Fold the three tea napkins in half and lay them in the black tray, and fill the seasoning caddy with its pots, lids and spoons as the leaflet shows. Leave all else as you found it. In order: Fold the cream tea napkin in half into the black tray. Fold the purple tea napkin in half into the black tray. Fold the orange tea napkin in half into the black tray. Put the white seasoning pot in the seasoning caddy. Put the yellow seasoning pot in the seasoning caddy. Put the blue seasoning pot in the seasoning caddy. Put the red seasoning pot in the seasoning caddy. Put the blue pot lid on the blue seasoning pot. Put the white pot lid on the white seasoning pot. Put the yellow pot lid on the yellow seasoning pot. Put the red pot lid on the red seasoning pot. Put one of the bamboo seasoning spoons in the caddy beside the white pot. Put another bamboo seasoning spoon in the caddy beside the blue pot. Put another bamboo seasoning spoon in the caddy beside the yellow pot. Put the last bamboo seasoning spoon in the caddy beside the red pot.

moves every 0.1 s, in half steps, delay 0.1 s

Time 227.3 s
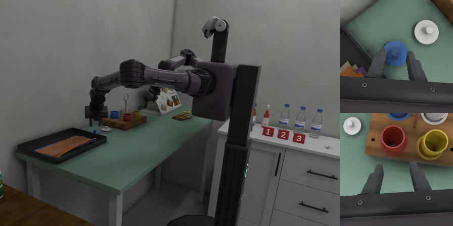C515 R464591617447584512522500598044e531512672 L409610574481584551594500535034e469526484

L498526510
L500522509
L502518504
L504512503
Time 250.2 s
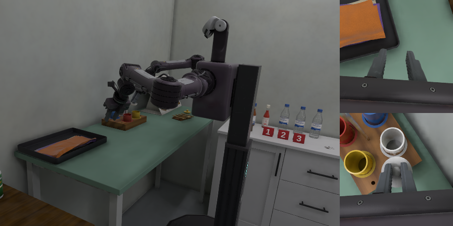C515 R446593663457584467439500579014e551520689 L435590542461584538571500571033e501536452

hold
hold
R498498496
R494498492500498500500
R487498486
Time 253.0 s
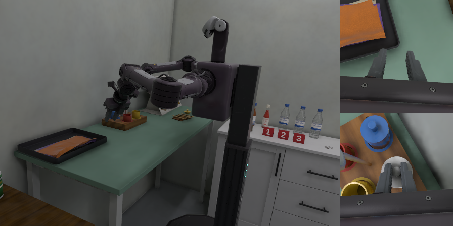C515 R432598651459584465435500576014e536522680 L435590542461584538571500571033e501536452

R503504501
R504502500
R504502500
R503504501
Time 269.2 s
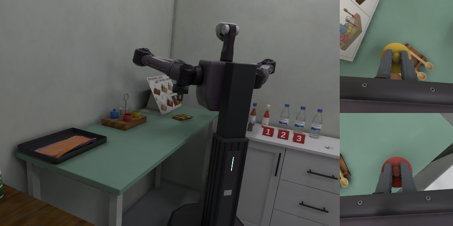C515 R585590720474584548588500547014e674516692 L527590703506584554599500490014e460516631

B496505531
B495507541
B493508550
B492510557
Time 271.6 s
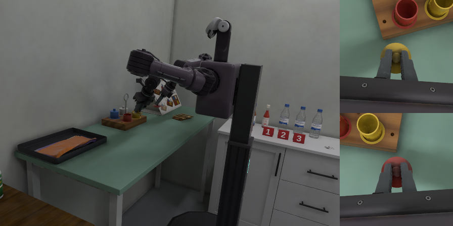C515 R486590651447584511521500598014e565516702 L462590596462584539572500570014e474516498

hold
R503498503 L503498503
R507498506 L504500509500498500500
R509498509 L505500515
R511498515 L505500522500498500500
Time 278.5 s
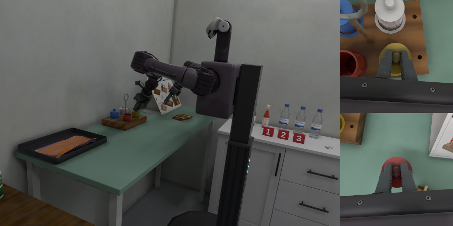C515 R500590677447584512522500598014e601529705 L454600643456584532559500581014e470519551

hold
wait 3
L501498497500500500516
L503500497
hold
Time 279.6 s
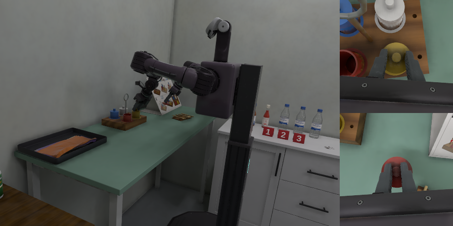C515 R500590677447584512522500598014e601529705 L454601643456584532559500581030e470519551

hold
L505482496
L509466491500500500503
L516458486
L520458480
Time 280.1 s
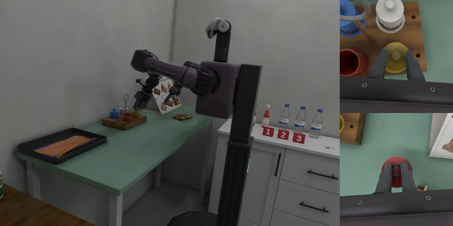C515 R500590677447584512522500598014e601529705 L455596642456584532559500581030e470517551

L520468471
L520478461
L518486448
L516490438
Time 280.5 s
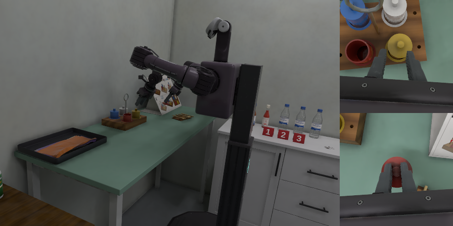C515 R500590677447584512522500598014e601529705 L459590637456584532559500581033e470514546

L513492435
L510494439
L508498450e498494457
L505500463e502488471
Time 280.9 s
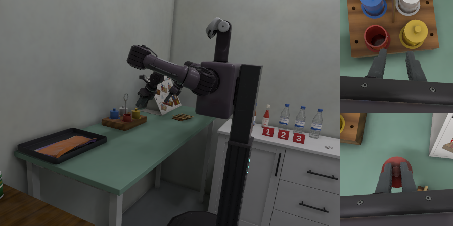C515 R500590676447584512522500598014e601529705 L461589624456584532559500581033e468513534

L504498479499500498500e504486485
hold
hold
hold
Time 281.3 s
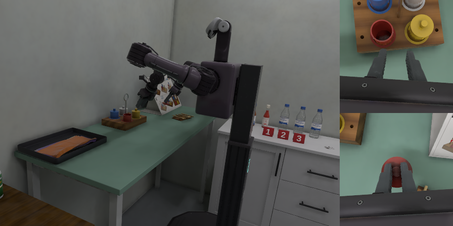C515 R500590677447584512522500598014e601529705 L462589619456584532559500581033e469510530

R499498492 L499500494
R495498489 L500500489
R493498484 L498498486
R488498479 L496498482
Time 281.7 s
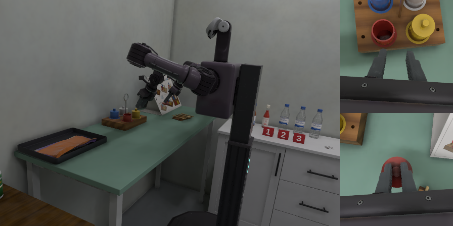C515 R499590675447584512522500598014e599528706 L462589618456584532559500581033e469510529

R486498473 L497500477
R482498471 L495500474
R480498465 L495500469
R478500460 L493500466
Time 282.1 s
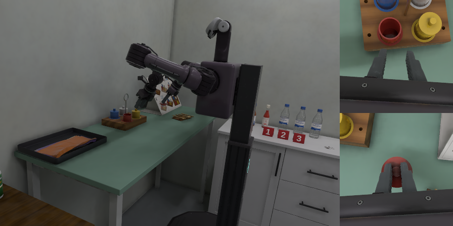C515 R496590670447584512522500598014e592526706 L461589613456584532559500581033e469511524

R473500455 L492500462
R470498452500502500500 L490500458
R468498448e419474486 L491500456
R467500447e419476481 L490500454
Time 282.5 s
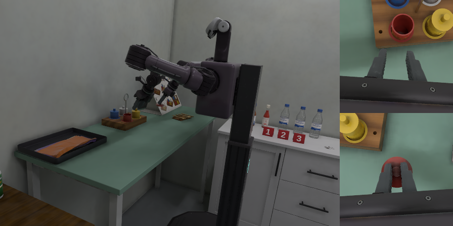C515 R489591661447584512523500597014e578522706 L458589605456584532559500581033e470512515

R467500447e421482476 L490500454501500502500
R467500447e424486473 L490500454
R467498447501500502500e424488466 L490500454
R467500447e426488463 L492500453
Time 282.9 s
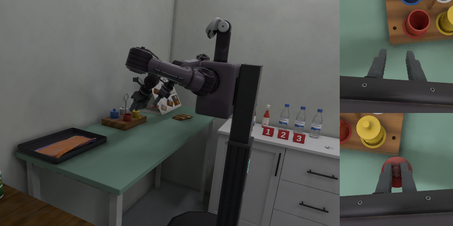C515 R482591649447584512523500597014e561518701 L456589595456584532559500581033e472514504

R467500447 L492500453
R467500447e436482454 L490500454
R470500448498502501500e443472451 L491500456
R471500449e448478451 L492500458
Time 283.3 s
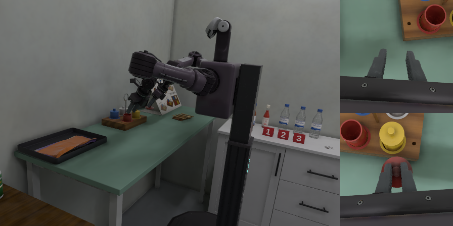C515 R474592637447584513523500597014e546514692 L453590585456584532559500581033e477518492

R473500455 L492500462
R475500459500500500500 L493500466500502500500
R477500464 L494500468
R478498466 L495498469
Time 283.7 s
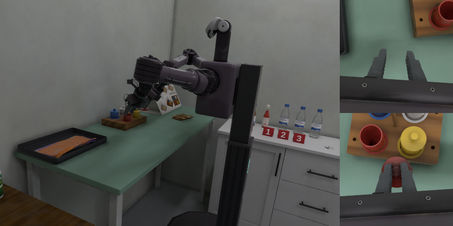C515 R467592627447584513524500597014e535511682 L451590576456584533559500580033e483521482

R482498469 L497498473
R483498472 L496498477
R485498476 L497500479
R488498477 L498500481
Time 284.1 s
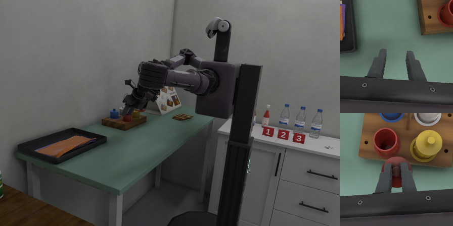C515 R463592621447584513524500597014e529511676 L450590570456584533560500580033e489525475

R489500481e486492473 L500498485
R493500485e489488476 L499498487
R496498491e494486481 L500498491
R500498496500502500500e495488485 L502498495
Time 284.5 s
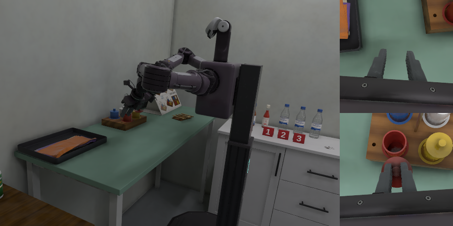C515 R460592616447584513524500597014e527510671 L449590567456584533560500580033e492527472

Re499494492
R503498501
hold
hold
R503498501
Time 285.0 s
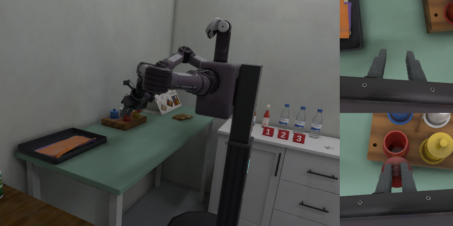C515 R459592616447584514525500597014e526508669 L449590566456584533560500580033e493527471

hold
R503498503 L503498503
hold
L503498503
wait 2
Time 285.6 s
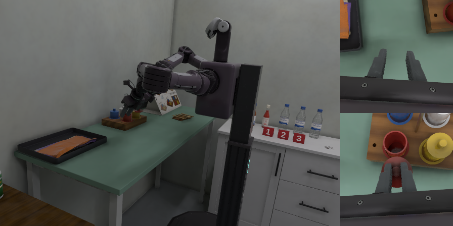C515 R460592616447584513525500597014e526508669 L449590567456584533559500580033e492527472

R497498503
R491498504
R485500507
R481500506
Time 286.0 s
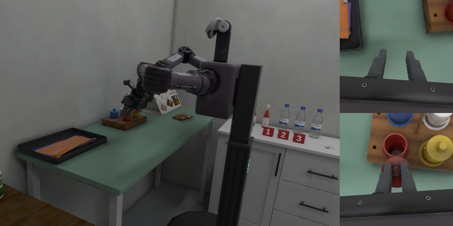C515 R458592617447584513525500597014e526508669 L449590567456584533559500580033e492527472

R474500510
R471502509
R471504509
R472506510501498502500
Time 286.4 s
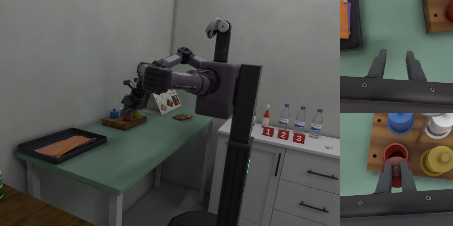C515 R451593618448584514525500597014e525509668 L449590567456584533559500580033e492527472

R475506509
R479508507
R483510506
R488510503
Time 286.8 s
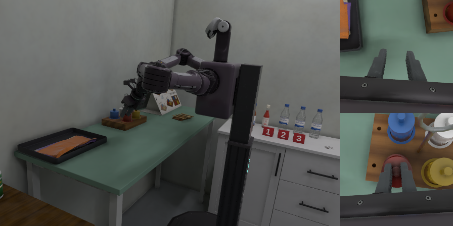C515 R446595620447584513524500597014e524511667 L449590567456584533559500580033e492527472

R493510503
R495510504
hold
hold
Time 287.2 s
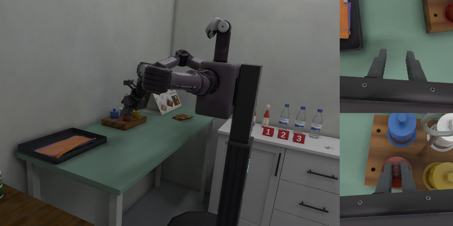C515 R443598621447584513524500597014e523513666 L449590567456584533559500580033e492527472

R503498501
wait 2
R502500499
R502502499
R502502499
R502502499
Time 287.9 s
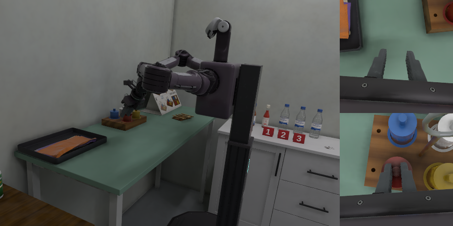C515 R443598621447584513524500597014e523514666 L449590567456584533559500580033e492527472

R503502501
R504504500
R504504500
R504504500
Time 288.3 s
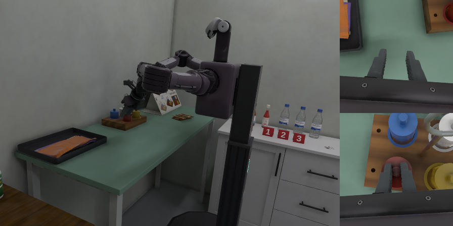C515 R443599620447584513524500597014e522514666 L449590567456584533559500580033e492527472

R503502501
R503502501
R503502501
R503502501
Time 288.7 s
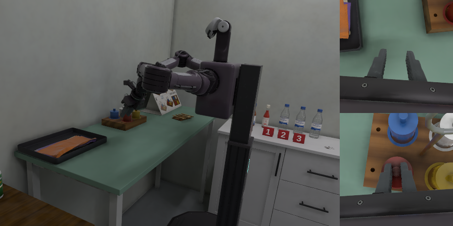C515 R443600620447584513524500597014e522515666 L449590567456584533559500580033e492527472

R503502501
R503504501
hold
hold
R503498501
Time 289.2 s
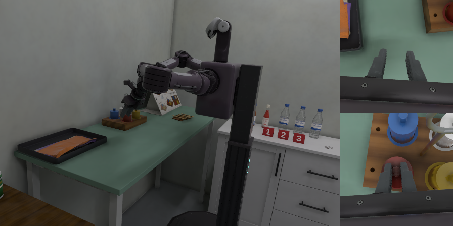C515 R443600620447584514524500597014e522515666 L449590567456584533559500580033e492527472

hold
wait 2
R503500501500500500516
hold
hold
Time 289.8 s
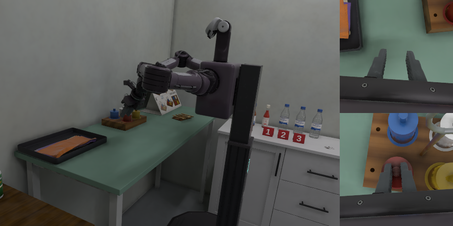C515 R443600620447584514524500597014e522515666 L449590567456584533559500580033e492527472

hold
hold
R503498501
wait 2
R506486499
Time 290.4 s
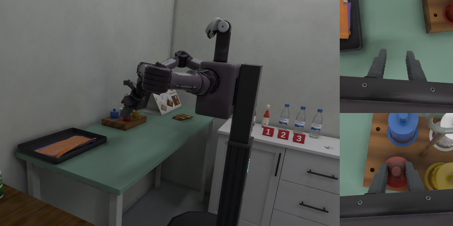C515 R443601620447584513524500597030e522515666 L449590567456584533559500580033e492527472

R512474497
R521464497
R525462498
R527474501501496506500
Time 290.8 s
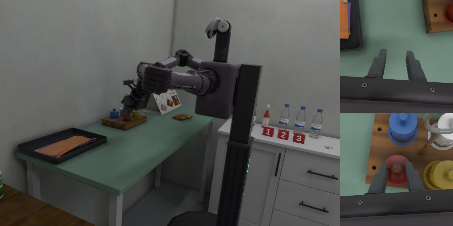C515 R445596620447584513524499597030e523513667 L449590567456584533560500580033e492527472

R530490504500492511496
R537498510501490513500
R542498516501490513494
R549500522501490513500
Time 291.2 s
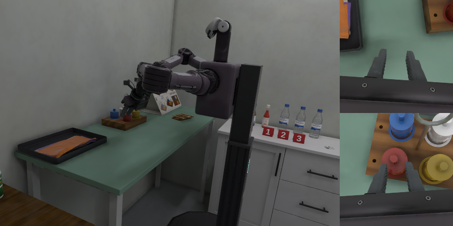C515 R451593620441580511519500598030e528511672 L449590567456584533559500580033e492527472

R555500526501490513500
R554502528501490513500
R549502526502492510500e543500542
R540502521501494508500e535498530
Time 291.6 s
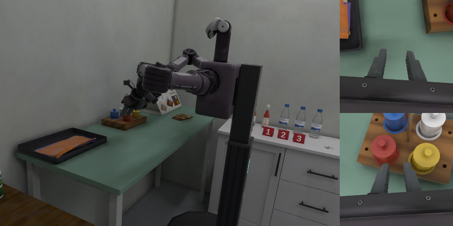C515 R462593626433574507511501599024e537511683 L449590567456584533560500580033e492527472

R529500516501496506497
R517500508
hold
hold
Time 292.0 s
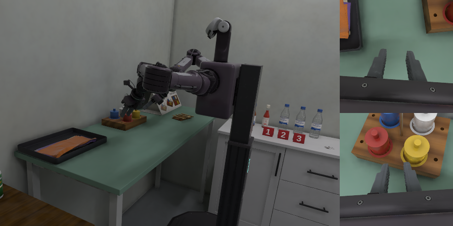C515 R468593629429570505508500600024e543511689 L449590567456584533559500580033e492527472

hold
hold
hold
B500499497
B498495488
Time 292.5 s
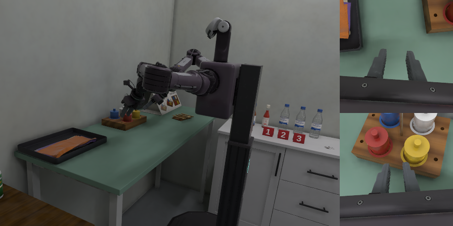C515 R468593629429571505508500600021e543511688 L449590567456584533559500580033e492527472

B496490474
B494485460
B492481449
B491477440
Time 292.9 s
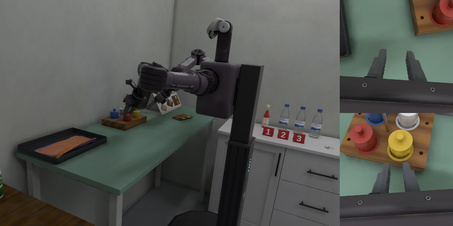C515 R475593639430571511515500599021e555511694 L451590579459584536565499576033e488527481

B490474433
B489473429
B488473426
B488473426
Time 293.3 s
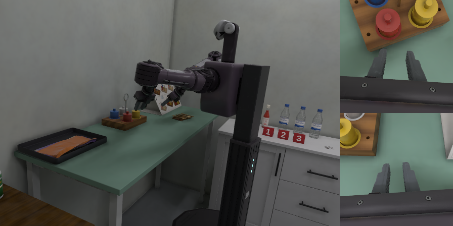C515 R500594667434571524535500594021e588511704 L464590612467584543579500561033e480527509

B488473429
B490476436
B491479444
B493483454
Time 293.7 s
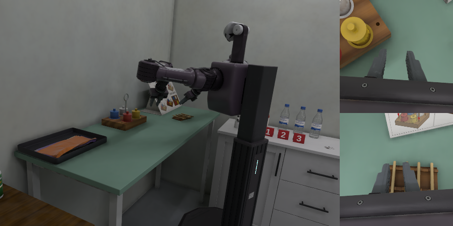C515 R532593690440571538554501584021e625511707 L485590644477584549590500543033e479527539

B495487465
B497492478
B499496491
hold
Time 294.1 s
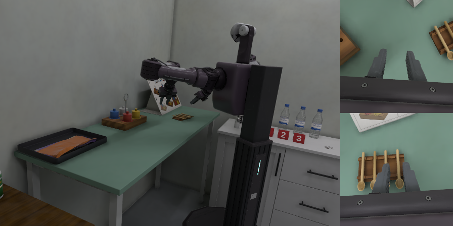C515 R550593699445571544563501578021e645511706 L499590659482584552595500533033e480527556

hold
hold
hold
hold
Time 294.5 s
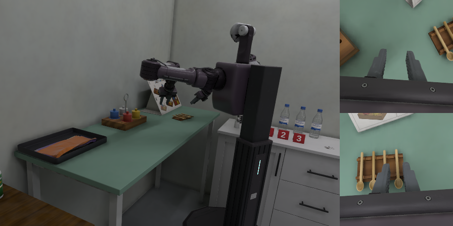C515 R549594699445571545563500577021e645511706 L498590659483584552595500532033e480527556

hold
hold
hold
R500506500
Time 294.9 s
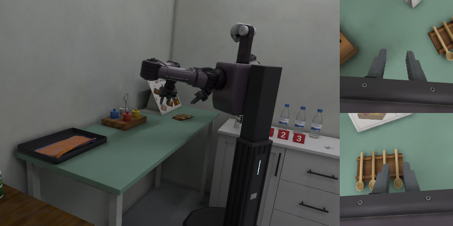C515 R550593699445571545563500577021e645511706 L498590659482584552595500532033e480527556

R499514502
R495524504
R494532506
R492538509
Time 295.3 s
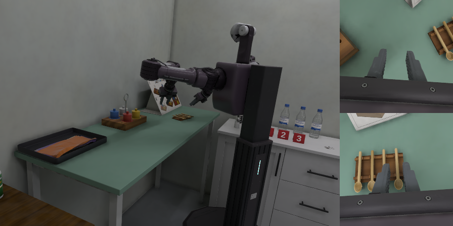C515 R549598700445571545563500577021e644513706 L498590659482584552595500532033e480527556

R489544510
R489544510
R490540508
R491536506e478516501
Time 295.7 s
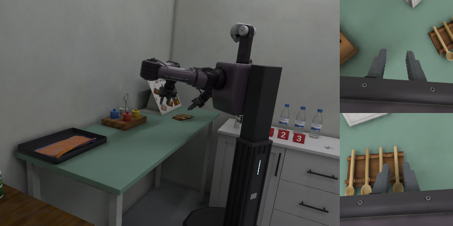C515 R546607702445571545563500577021e641519708 L498590659482584552595500532033e480527556

R492530505e481512500
R495522504
R499516502500500500500
R502508501
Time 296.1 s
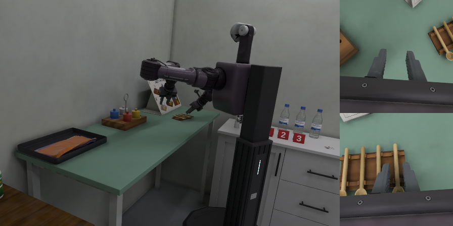C515 R544614704445571545563500577021e637522708 L498590659482584552595500532033e480527556

hold
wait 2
R501500498
R500502500
R500506500
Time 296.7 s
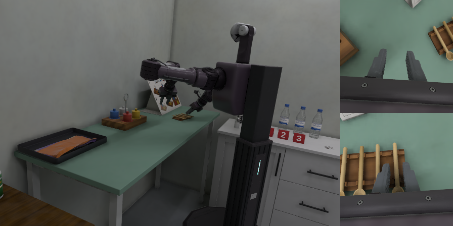C515 R544614704445571545563500577021e637522708 L498590659482584552595500532033e480527556

R499508502
R499508502
R499508502
R499508502
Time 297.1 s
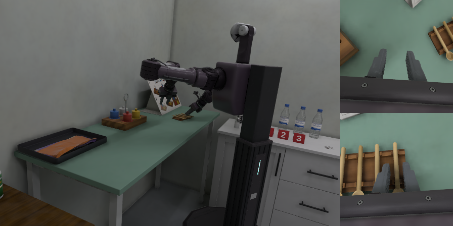C515 R543616704445571545563500577021e636523708 L498590659482584552595500532033e480527556

R499508502
R500506500
hold
R502500501
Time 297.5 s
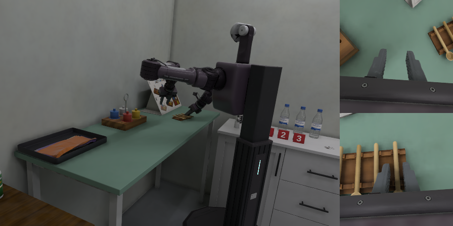C515 R542618705445571545563500577021e635525708 L498590659482584552595500532033e480527556

hold
R503500499
hold
hold
R503498499500500500479
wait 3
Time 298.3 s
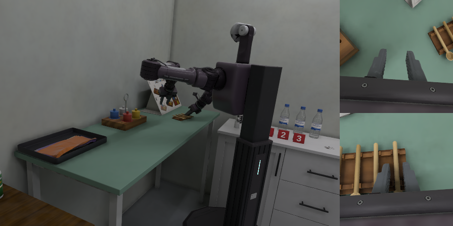C515 R542619705445571545563500577021e635525708 L498590659482584552595500532033e480527556

hold
hold
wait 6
R503494499
R503488499
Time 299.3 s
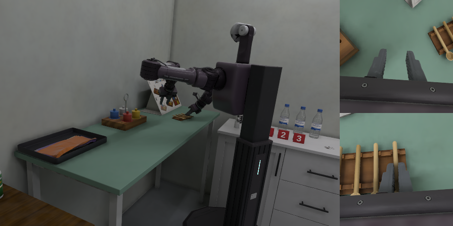C515 R542619705445571545563500577007e635525708 L498590659482584552595500532033e480527556

R503480499 L504498500
R503472499
R503468499 L507498500
R502466497 L507498500
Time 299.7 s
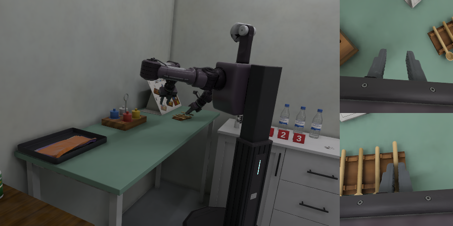C515 R542615705445571545563500577007e636523708 L499590659482584552595500532033e480527556

R501462498500502500500 L509498501
R503464499496506502500 L509498501502498501497
R504466500490512505500 L512498503502494501500
R508468502483518508500 L516498505503492502500
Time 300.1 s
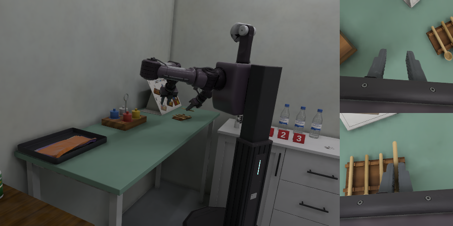C515 R542607705446571545565502576007e638520708 L500590659482583552594500533033e480526557

R513468506479522511500e519490500 L519500507503492502500
R516468505479522511500 L521502508503490502500
R517470506479522511500 L524502507503490502500
R519472507479524511500 L525502508503490502500
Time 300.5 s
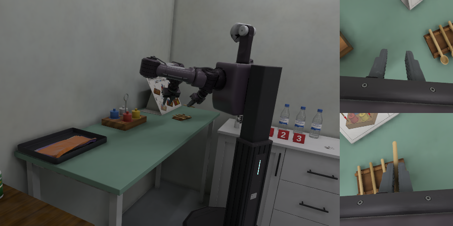C515 R544600706447573543575517564007e643518708 L503591661478582553592500539030e479525563

R523474509481524512500 L527502509503490502500
R524476510481522512500 L529504510503490502497
R525478508479522511500 L530504512503490502497
R524478510479522511500 L529504510502490504500
